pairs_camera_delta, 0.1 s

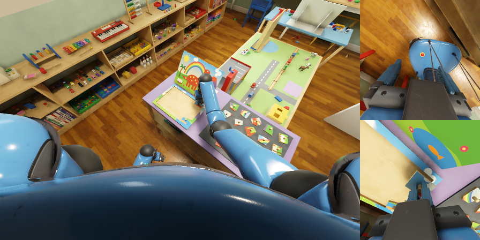R 147 -129 892, 0 46 89, 98 -16 8, 12. L -169 267 823, 0 46 89, 99 10 -5, 94. Base. Camera 1580, 0 -46 -89

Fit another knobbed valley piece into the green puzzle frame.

R: position x=-1 y=-1 z=+1 rotation rx=+0.0 ry=-0.3 rz=-0.5 grip=-12 | L: position x=+0 y=+0 z=+0 | base forward=+0 left=+0 turn_left=+0.0
